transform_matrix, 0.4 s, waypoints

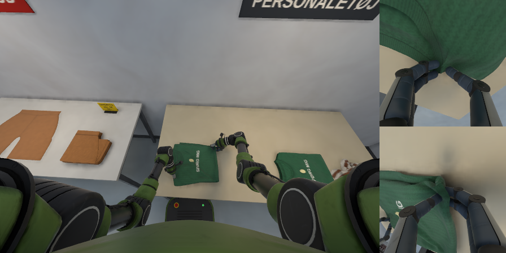R 517 -193 831, 2 33 -94, -4 -94 -33, 0, tips 0 -8 142, 12 9 145, -12 9 145. L 341 123 817, 0 0 -100, -92 -39 0, 12, tips 0 14 143, 12 -15 145, -12 -16 144. Base. Head 0 57. Camera 103 -1 1809, 54 0 -84, 0 -100 0
right matrix: 0.999 -0.038 0.019 0.517 -0.042 -0.942 0.333 -0.193 0.006 -0.333 -0.943 0.831; gripper: 0.000; thumb: 0.000 -0.008 0.142; index: 0.012 0.009 0.145; middle: -0.012 0.009 0.145
left matrix: 0.391 -0.920 0.000 0.341 -0.920 -0.391 0.003 0.123 -0.002 -0.002 -1.000 0.817; gripper: 0.012; thumb: 0.000 0.014 0.143; index: 0.012 -0.015 0.145; middle: -0.012 -0.016 0.144
base: 0.000 0.000 0.000
head: 0.001 1.002

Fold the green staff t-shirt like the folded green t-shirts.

right matrix: 0.999 -0.038 0.019 0.517 -0.042 -0.942 0.332 -0.193 0.006 -0.333 -0.943 0.831; thumb: 0.000 0.014 0.129; index: 0.012 -0.009 0.136; middle: -0.012 -0.009 0.136
left matrix: 0.391 -0.921 -0.001 0.342 -0.921 -0.391 0.003 0.123 -0.003 0.000 -1.000 0.814; gripper: 0.000; thumb: 0.000 0.008 0.141; index: 0.012 -0.008 0.144; middle: -0.012 -0.009 0.144
head: -0.001 1.003
